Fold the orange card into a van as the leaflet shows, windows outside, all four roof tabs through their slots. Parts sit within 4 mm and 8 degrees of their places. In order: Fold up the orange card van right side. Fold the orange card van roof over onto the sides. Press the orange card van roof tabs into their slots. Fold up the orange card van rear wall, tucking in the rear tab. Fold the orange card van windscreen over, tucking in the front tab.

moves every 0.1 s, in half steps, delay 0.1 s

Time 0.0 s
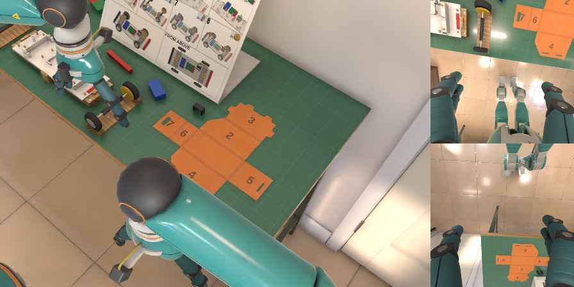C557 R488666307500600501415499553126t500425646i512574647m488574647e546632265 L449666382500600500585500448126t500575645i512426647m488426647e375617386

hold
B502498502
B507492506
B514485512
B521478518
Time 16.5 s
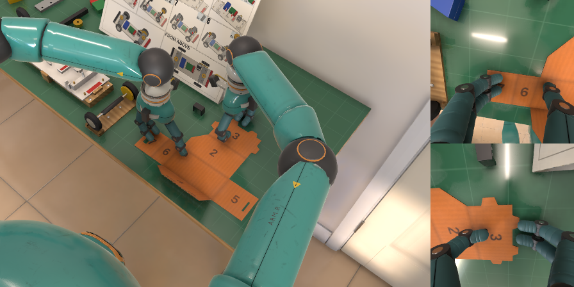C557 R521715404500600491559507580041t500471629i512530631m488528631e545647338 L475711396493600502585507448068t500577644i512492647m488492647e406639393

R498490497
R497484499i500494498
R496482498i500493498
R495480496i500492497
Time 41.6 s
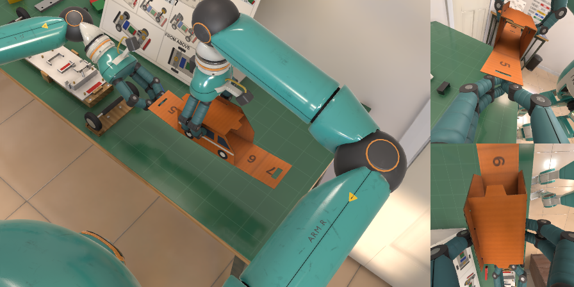C557 R505668377500600500440500420060t500459641i512536637m488537639e559624326 L477681394573543446456469416000t500506644i512498646m488498646e371658387

L529454479
L530464476
L528474477
L524484482
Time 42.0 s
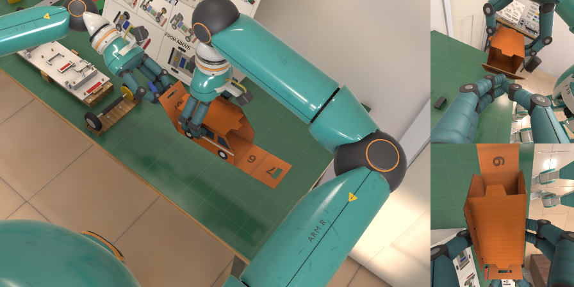C557 R505668377500600500440500420060t500459641i512536637m488537639e559624326 L483672390573543446456469416000t500506644i512498646m488498646e374654389

L517490489
L512496493
L510498494
L509498492
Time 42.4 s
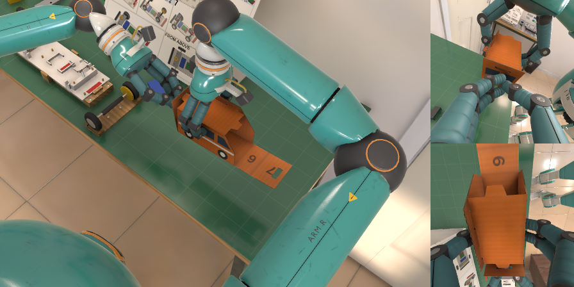C557 R505668377500600500440500420060t500459641i512536637m488537639e559624326 L487669387573543446456469416000t500506644i512498646m488498646e377653390

L509498492
L507498496
hold
L497500502
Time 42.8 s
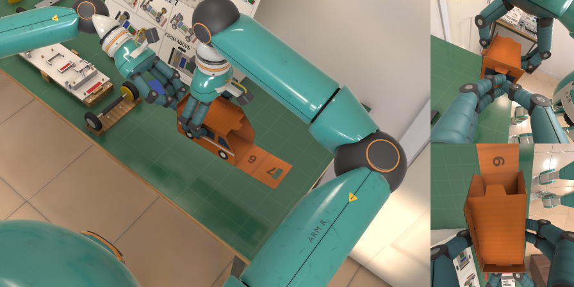C557 R505668377500600500440500420060t500459641i512536637m488537639e559624326 L489669386573543447456469416000t500506644i512498646m488498646e378653390

L488502507
L483506511
L481508515e486496497
L486506511
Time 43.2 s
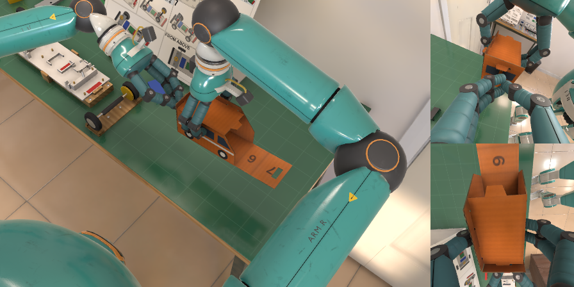C557 R505668377500600500440500420060t500459641i512536637m488537639e559624326 L486669387573543446456469416000t500506644i512498646m488498646e376654389

hold
hold
hold
R500500500500524500500 L484508512
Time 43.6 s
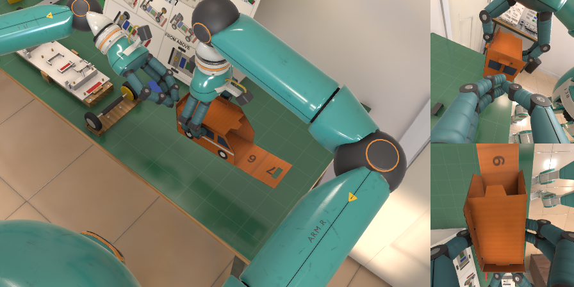C557 R505668377500600500440500420060t500459641i512536637m488537639e559624326 L485670389573543446456469416000t500506644i512498646m488498646e375653389

R500500500500554500500 L466518524
R500500500500580500500e501484494 L450526534
R500500500499600498500 L441530542
R500500500499608498500 L437532547
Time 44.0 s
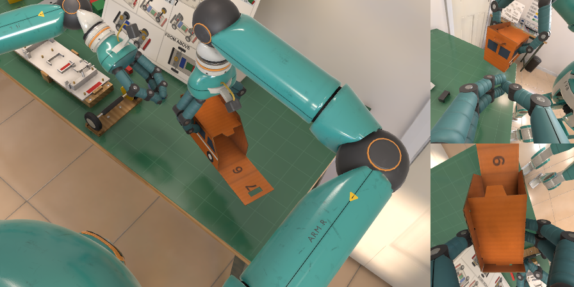C557 R505667377500600500411500455060t500459641i512536637m488537639e559623326 L477674395573543447456469416000t500506644i512498646m488498646e371654388

R498502501499610498500 L439534546
R500500500499610498500 L446528539
R499498498500610500500e498482497 L455522531
R499498498500608500500 L469516522
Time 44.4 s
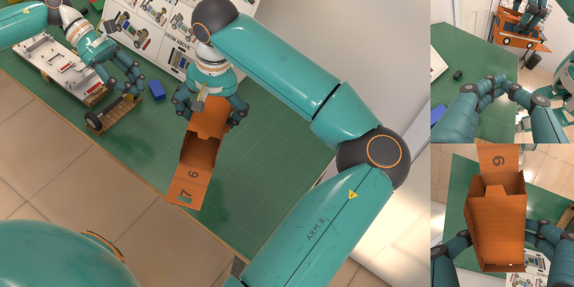C557 R505668377500600500407501536060t500459641i512536637m488537639e559621325 L464680404573543446456469416000t500506644i512498646m488498646e367657386

R500500500500610500500 L479512516
R501500502499610498500e500484496 L491506508
R500500500499610498500
R500500500499610498500
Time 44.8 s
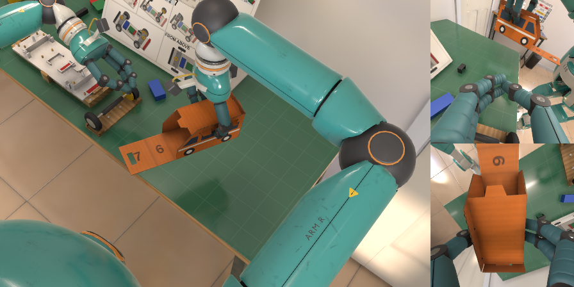C557 R505668377500600500464500593060t500459641i512536637m488537639e559617324 L460683407573543446456469416000t500506644i512498646m488498646e366658385

R500500500500608500500e497482495
R500500500500594500500 L500500500
R499500498500578500500
R500500500500558500500
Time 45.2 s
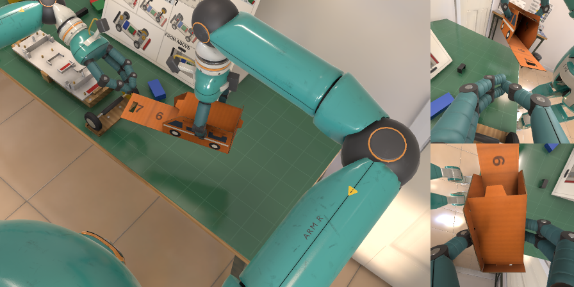C557 R505668377500600500537500593060t500459641i512536637m488537639e558614323 L460683407573543446456469416000t500506644i512498646m488498646e366658385

R500500500500540500500
R500500500500522500500
hold
hold
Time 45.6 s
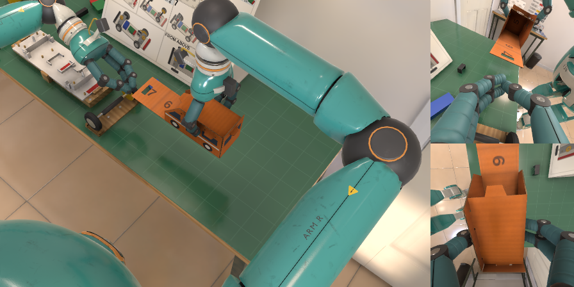C557 R505668377500600500560500580060t500459641i512536637m488537639e558613323 L460682407573543446456469416000t500506644i512498646m488498646e366658385

L510510494502500503500e501492502
L523518488506500506500
L537516479506498506500
L545510469505498504500
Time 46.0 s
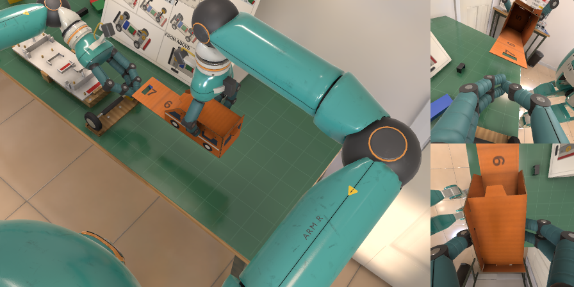C557 R505668377500600500560500580060t500459641i512536637m488537639e558613323 L463685405572546448457470415000t500506644i512498646m488498646e366657386

L545498467
L540486470
L526466481501500502500
L510450494
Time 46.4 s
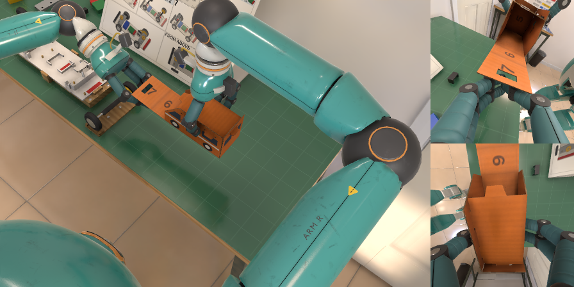C557 R505668377500600500560500580060t500459641i512536637m488537639e558613323 L473684398571548449458471414000t500506644i512498646m488498646e369657387

L508442495503500505500
L514444489505500508500
L524448482505500508500
L530456476505500508500t500490495i500508496m500508496e524462511
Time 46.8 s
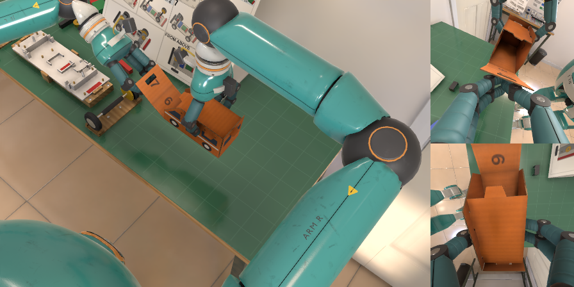C557 R505668377500600500560500580060t500459641i512536636m488537639e558613323 L475672396569553451459472413000t500506644i512498646m488498646e371651388

L533468474506500510500t500479488i500516491m500516491
L533478477506500510500t500473482i500522487m500522487
L526492481t500475483i500521487
Rt500529491i500480493m500481496 L519496485m500520488
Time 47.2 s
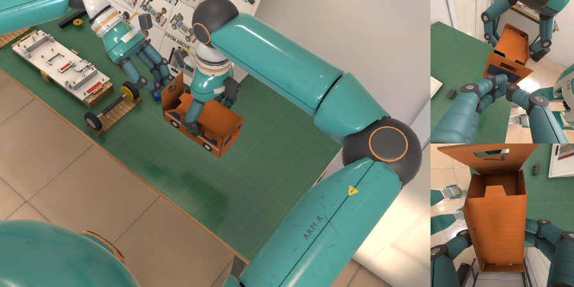C557 R505668377500600500560500580060t500459641i512536636m488537639e558613323 L482665391565560453461473412000t500501642i512501645m488501644e376644390

L514500489t500481487i500516490m500516490
L512502493t500485490i500513492m500513492
L510504494t500490493i500508495m500508495
L508504495t500494496i500504497m500504497
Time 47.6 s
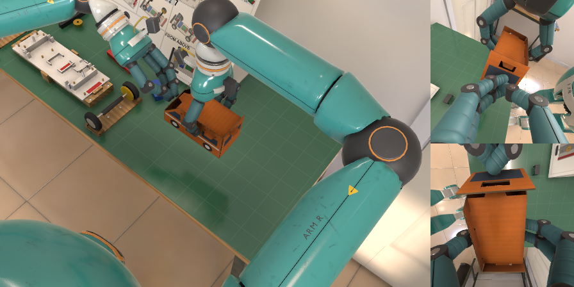C557 R505668377500600500560500580060t500459641i512536636m488537639e558613323 L485666389565560453461473412000t500501642i512501644m488501644e378644391

L507504496t500500499i500499500m500500499
L507504496t500505502i500496502m500496502
hold
R498498501500500500500 Lt500504501
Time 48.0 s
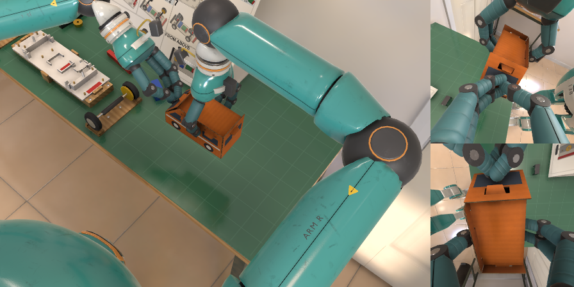C557 R505668377500600500560500580060t500459641i512536636m488537639e558613323 L486666388565560453461473412000t500504643i512499645m488499645e379644391

L497498502
L490492506i500497501m500497501
L484488512t500503501
L481486515t500503501
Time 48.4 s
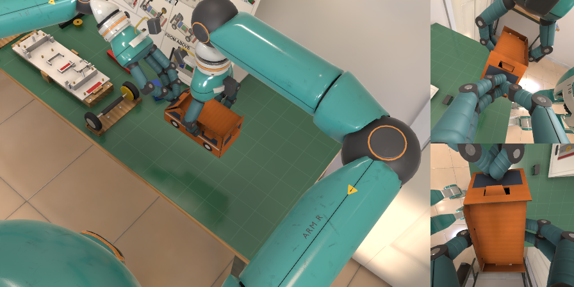C557 R505667377500600500560500580060t500459641i512536636m488537639e558613323 L485665389565560453461473412000t500505642i512498646m488498645e379644391

L486492509
hold
Lt500496498i500504498m500503498
Lt500484491i500513493m500513493
R500504500 L497498502t500480488i500517491m500516491
